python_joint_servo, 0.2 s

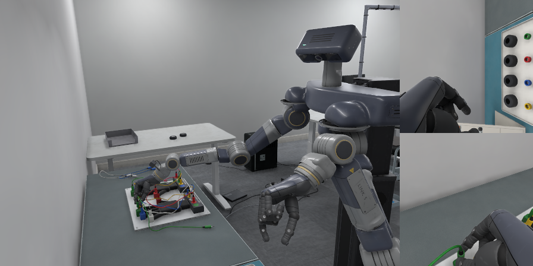R joints 11 57 -31 30 29 -35 43, 777 -188 837, 28 48 -83, 86 -50 0, 0, tips 14 35 125, 17 56 127, 6 44 64, -10 43 57, -22 42 52. L joints 96 43 -39 137 51 -104 -41, 321 445 1073, 20 61 -77, -95 31 0, 12, tips 15 -28 125, 15 -67 126, 6 -44 74, -10 -40 66, -22 -39 59. Torso joints 580. Base. Camera 462 993 1451, 2 -97 -25, -100 -1 -4
right.servo_j([0.200, 0.989, -0.544, 0.519, 0.507, -0.607, 0.757])
right.gripper.move(0.000)
right.move_thumb(0.014, 0.035, 0.125)
right.move_index(0.017, 0.056, 0.127)
right.move_middle(0.006, 0.044, 0.064)
right.move_ring(-0.010, 0.043, 0.057)
right.move_little(-0.022, 0.042, 0.052)
left.servo_j([1.672, 0.753, -0.679, 2.383, 0.883, -1.816, -0.711])
left.gripper.move(0.012)
left.move_thumb(0.015, -0.028, 0.125)
left.move_index(0.015, -0.067, 0.126)
left.move_middle(0.006, -0.044, 0.074)
left.move_ring(-0.010, -0.040, 0.066)
left.move_little(-0.022, -0.039, 0.059)
torso.move(0.580)
base.move(0.000, 0.000, 0.000)

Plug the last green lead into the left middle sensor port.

right.servo_j([0.188, 0.992, -0.544, 0.489, 0.505, -0.590, 0.754])
right.move_thumb(0.016, 0.049, 0.121)
right.move_index(0.018, 0.042, 0.122)
right.move_middle(0.006, 0.045, 0.063)
right.move_ring(-0.010, 0.043, 0.056)
right.move_little(-0.021, 0.042, 0.051)
left.servo_j([1.670, 0.754, -0.681, 2.382, 0.880, -1.816, -0.710])
left.move_middle(0.006, -0.043, 0.074)
left.move_ring(-0.010, -0.041, 0.066)
